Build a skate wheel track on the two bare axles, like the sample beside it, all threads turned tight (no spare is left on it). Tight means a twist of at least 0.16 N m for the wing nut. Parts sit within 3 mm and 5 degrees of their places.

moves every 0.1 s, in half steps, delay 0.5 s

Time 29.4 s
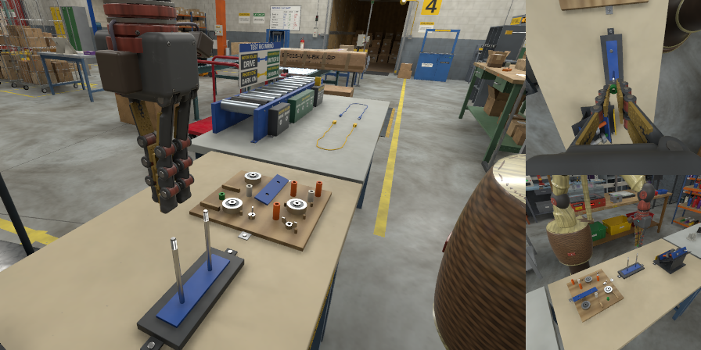C526 R472543328501600500589500455013e559413333

hold
hold
hold
R507504504
R510514507
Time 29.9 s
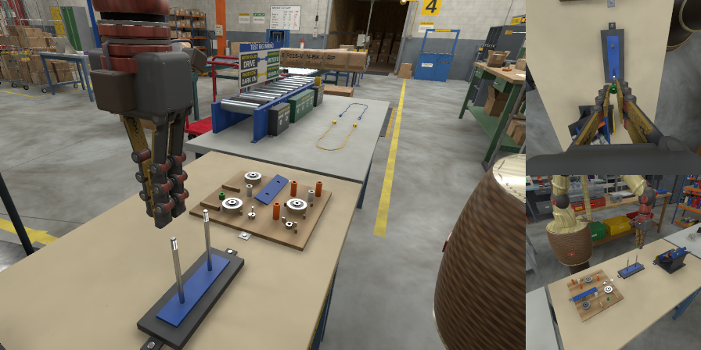C526 R471546327500600500590500457013e557415333

R512526510
R509532507
R505528504
R504516501
R502508499
R504504499
R504506499
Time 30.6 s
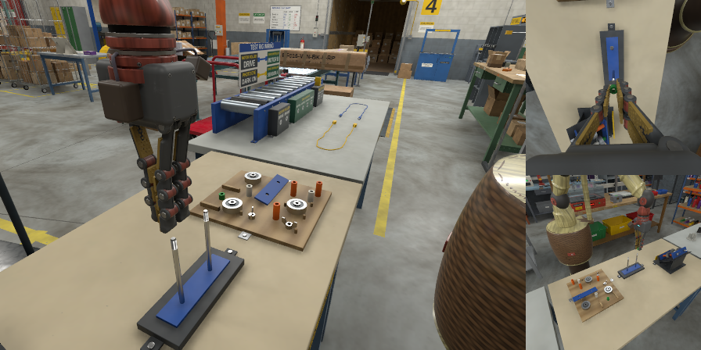C526 R472550328500600500590500457013e556416333

R504506501
R504508501
R502506501
hold
hold
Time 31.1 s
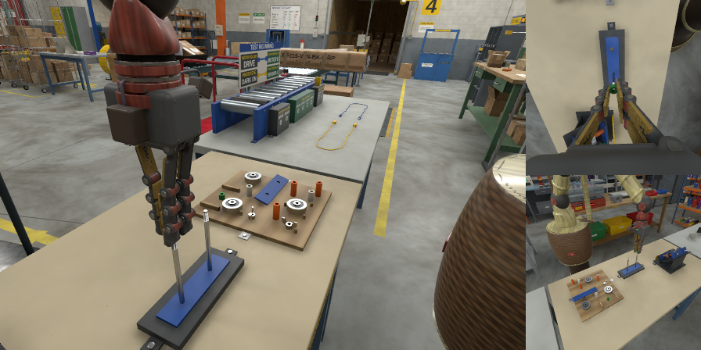C526 R472555328500600500590500457013e555418333

hold
hold
R502504499
R502516499
R502538499
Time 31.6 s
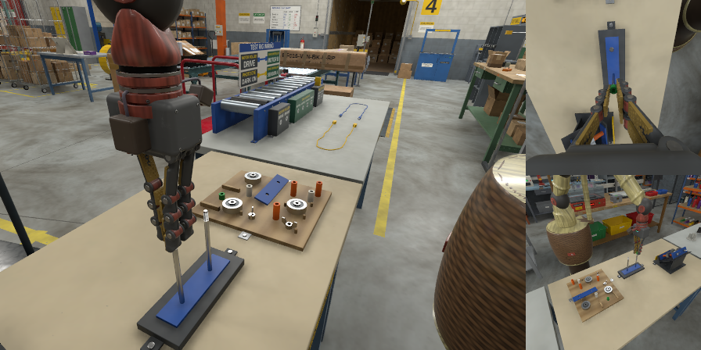C526 R472557328500600500590500457013e553420333

R502554501
R504574501
R502598501
R500598500
R502574501501500502500
R502552501
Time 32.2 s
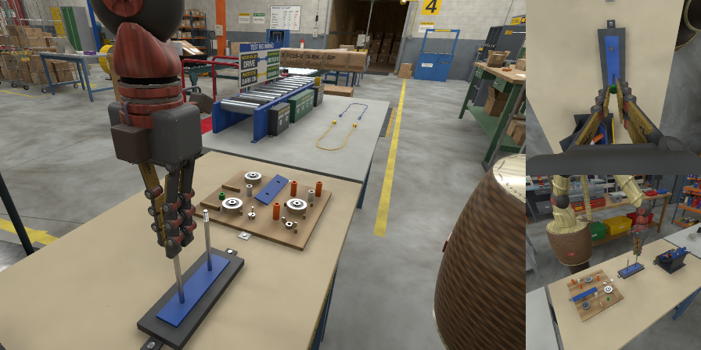C526 R472561328500600500590500457014e552422333

R502538501
R502524501
R502514501500500500514
hold
hold
